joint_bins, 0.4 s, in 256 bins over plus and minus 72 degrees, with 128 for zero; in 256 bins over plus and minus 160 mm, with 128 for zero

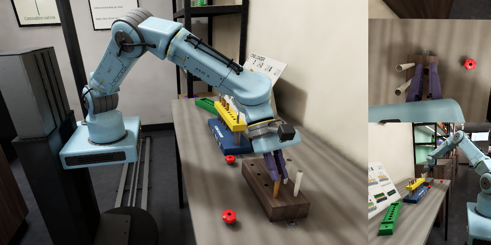R joints 58 49 28 78 -79 50 -116, 536 -518 114, 13 -56 -82, -97 -25 1, 11. Torso joints 509. Base. Camera 295 -897 428, 10 91 -40, 99 -12 -4

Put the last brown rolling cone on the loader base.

129 121 131 123 136 138 113 31 128 128 128 128
